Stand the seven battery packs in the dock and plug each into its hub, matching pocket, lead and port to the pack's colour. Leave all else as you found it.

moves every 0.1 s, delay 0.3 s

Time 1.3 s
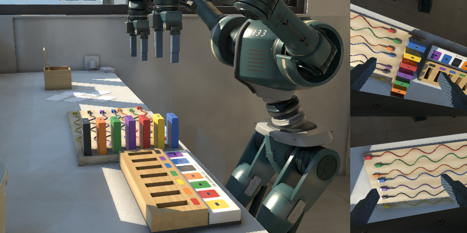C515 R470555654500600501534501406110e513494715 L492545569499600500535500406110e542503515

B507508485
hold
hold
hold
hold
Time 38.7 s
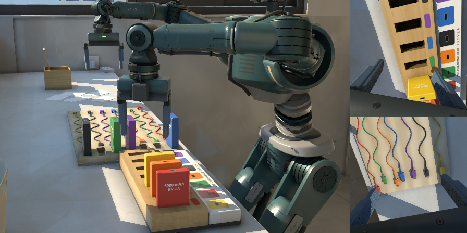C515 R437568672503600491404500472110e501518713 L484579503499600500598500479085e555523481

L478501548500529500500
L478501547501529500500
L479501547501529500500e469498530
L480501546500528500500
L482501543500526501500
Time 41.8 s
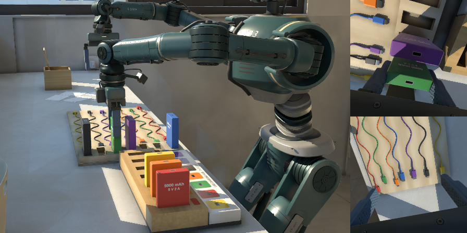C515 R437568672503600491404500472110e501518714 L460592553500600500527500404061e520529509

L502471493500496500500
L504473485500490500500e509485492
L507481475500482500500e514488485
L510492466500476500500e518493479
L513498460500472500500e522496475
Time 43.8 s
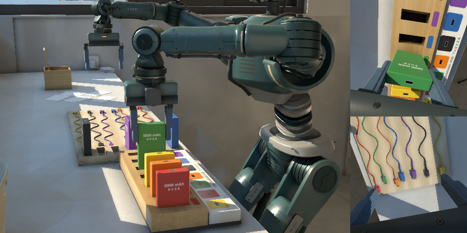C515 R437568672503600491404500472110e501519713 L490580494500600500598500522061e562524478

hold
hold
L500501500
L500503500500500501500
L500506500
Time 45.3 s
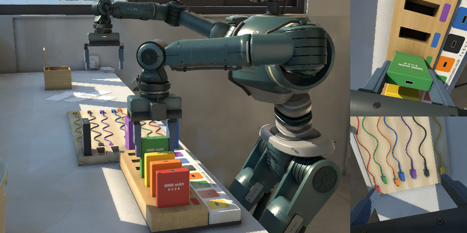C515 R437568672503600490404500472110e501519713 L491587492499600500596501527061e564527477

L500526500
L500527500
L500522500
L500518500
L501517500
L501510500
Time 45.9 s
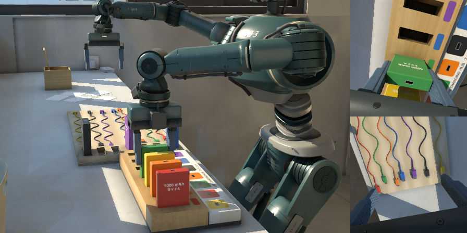C515 R437568672503599490404500472110e501518713 L490592492499600500596501527061e563529477

L501503500
L500502500
L500501500
hold
hold
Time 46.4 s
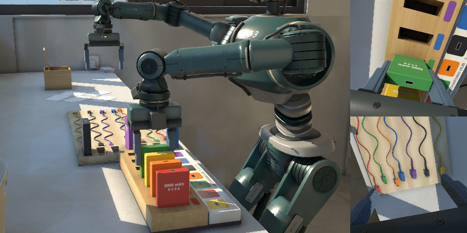C515 R437568672503600491404500472110e501519714 L490592492499600500596501527061e563529477

L500502500500500500524
hold
hold
hold
hold
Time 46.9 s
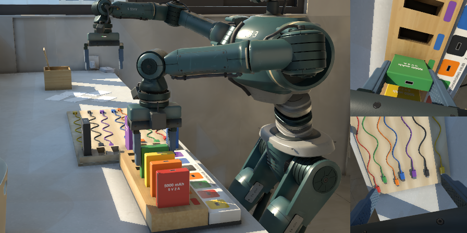C515 R437568672503600491404500472110e501518713 L490593492499600500596501527072e563529477

hold
L500499500
L500493500e500494501
L500486501
L500475504500502500500
L501469509500505500500
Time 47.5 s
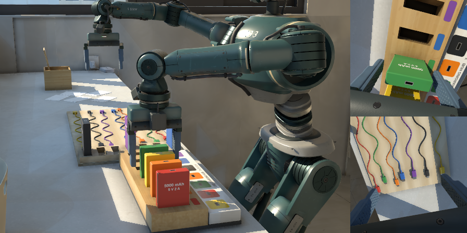C515 R437568672503600491404500472110e501519713 L491592492499600500596501527085e564528477

L503473519500513500500
L504484531500520500500
L505493540500525499500
L506499544500528499500
L506501546500529500500e487493506
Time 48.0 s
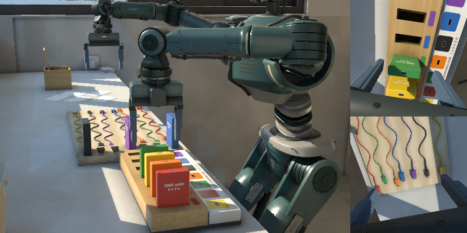C515 R437568672503600491404500472110e501519713 L492579500499600500599501510085e563524478

L506501547501529500500e484492508
L506501547501529500500e482493509
L506502547501529500500
L506501546500530500500
L506501546500529499500
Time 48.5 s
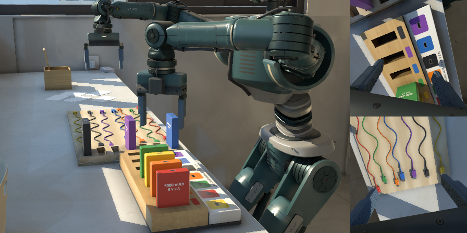C515 R437568672503600491404500472110e501518713 L494579525499600500591501459085e555521482

L506501547500529499500
L506501546501529500500e473494520
L506500544501528500500e474493522
L506500540501526500500e476495522
L504501531500520500500
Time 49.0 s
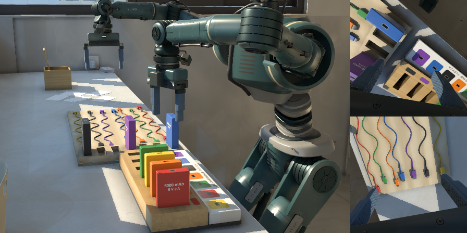C515 R437568672503600491404500472110e501518713 L497580550500600500556500417085e541518490

L503501520500512500500
L501500510501506500500
L501500503501502500500
hold
hold
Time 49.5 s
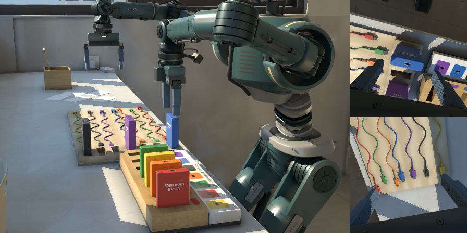C515 R437568672503600491404500472110e501519713 L499580564500600500528500404085e533517498

L499506500
L500513500
L500521500
L500526500
L500523500
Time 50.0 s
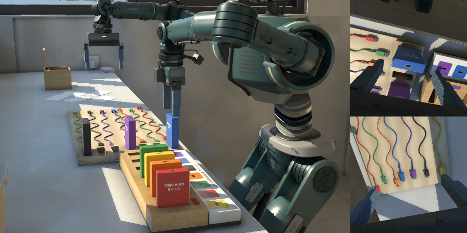C515 R437568672503600491404500472110e501519713 L499582564500600500528500404085e532518498

L501517500
L501508500
L500503500
hold
hold
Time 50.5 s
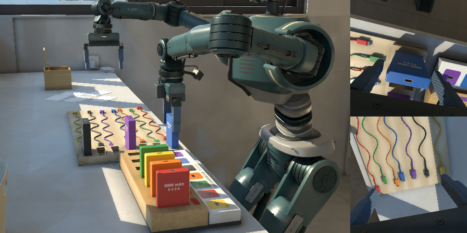C515 R437568672503600491404500472110e501519713 L499592564500600500528500404085e531523498

L500499500500500500460
L500499500500500500460
L500500500500500500460
L500500500500500500460
L500500500500500500460
L500500500500500500490
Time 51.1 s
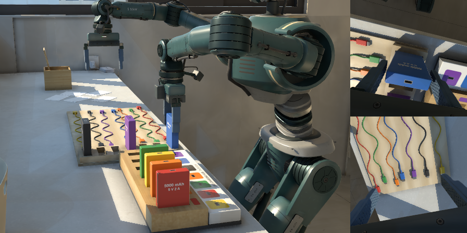C515 R437568672503600491404500472110e501519713 L499592564500600500528500404065e530523498

L500500500500500500490
L500499500500500500490
L500496500
L500486500
L500477499500499500500e505486500
L501472494500495500500
L503473487500491500500
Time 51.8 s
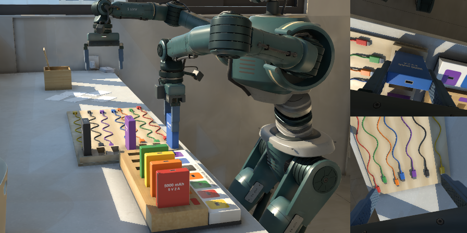C515 R437568672503600491404500472110e501519713 L499591564500600500528500404061e531522498

L506481477500483500500
L508491468499476500500
L507497462499472499500
L502499461500471499500
L495500461500470500500e526502484
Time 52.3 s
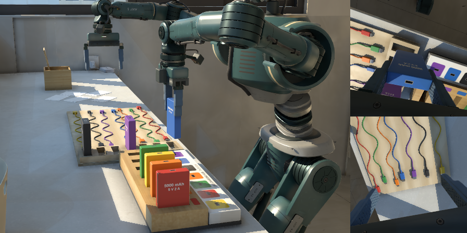C515 R437568672503600490404500472110e501518713 L501579557499600500545501411061e540517491

L489501461499470500500
L485500461499470500500
L484500461499470500500
L483500460500470500500
L483500461500470500500
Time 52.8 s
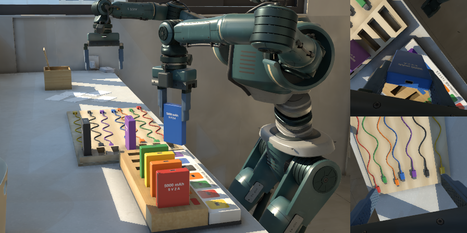C515 R437568672503600490404500472110e501519713 L500579538500600500582500443061e551519484

L483500461499470500500
L484501463499470500500e504501498
L486502467499474501500e503499499
L489502473499480501500
L493503484500488500500
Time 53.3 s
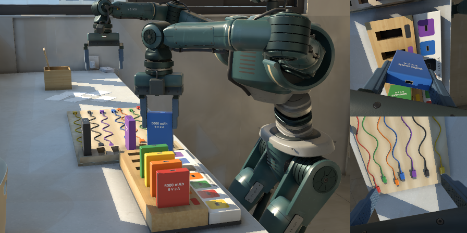C515 R437568672503600491404500472110e501518714 L491579515501600500600499501061e557522481

L497503493500494500500
hold
L500500500
hold
hold
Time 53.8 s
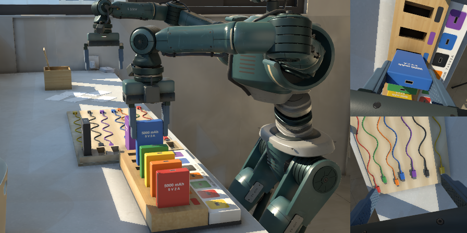C515 R437568672503600491404500472110e501518714 L487581505500600500596500527061e557522481

L500502500
L500505500500500501500
L500510500
L501514500
L500516500
L500516500
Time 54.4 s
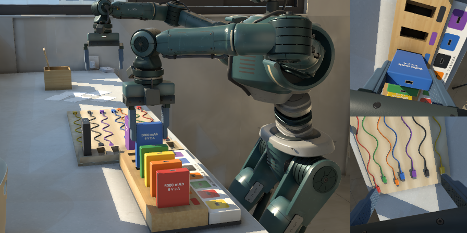C515 R437568672503600491404500472110e501518714 L487583505499600500596501527061e557523480

L500515500
hold
hold
hold
L500517500
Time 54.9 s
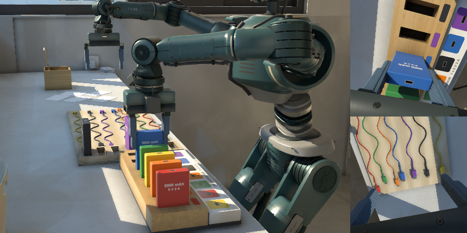C515 R437568672503600490404500472110e501518714 L487587505499600499596501527061e557525480

L500526500
L500528500
L500523500
L501518500
L501517500
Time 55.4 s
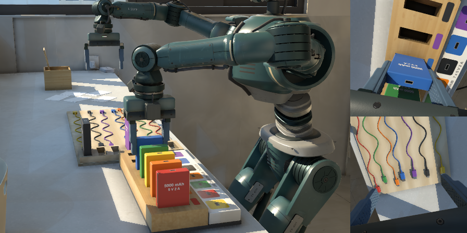C515 R437568672503600490404500472110e501518714 L487591505499600499596501527061e557526480

L501510500
L501503500
L501501500
hold
hold
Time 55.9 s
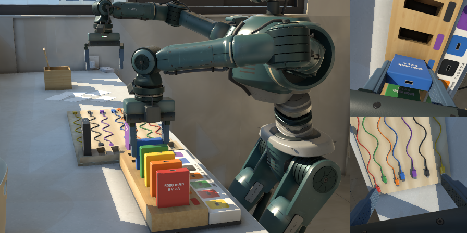C515 R437568672503600491404500472110e501519714 L487592505499600499596501527061e557527480

hold
L500501500501500500524
hold
L500501500
hold
hold
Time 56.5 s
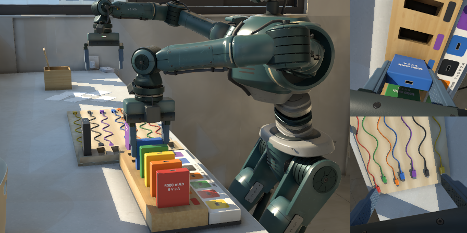C515 R437568672503600491404500472110e501518713 L487592505499600500596501527068e557527480

hold
L500499500
L500490500
L500480501500501500500e500490502
L498471505500505500500
L496468512499511500500
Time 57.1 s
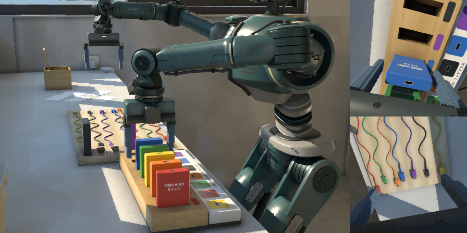C515 R437568672503600491404500472110e501518713 L487592505499600500596501527085e557527480

L493477522499519500500
L491490530500526500500
L489499534500530499500
L488501536500532499500
L488502537501532500500e477495515
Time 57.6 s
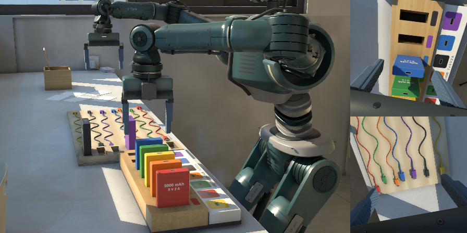C515 R437568672503600491404500472110e501518714 L485579512499600500600501507085e553521483

L489502537501532500500
L489501536500532500500
L489501536500532500500
L488501536501532500500
L489502536501531500500
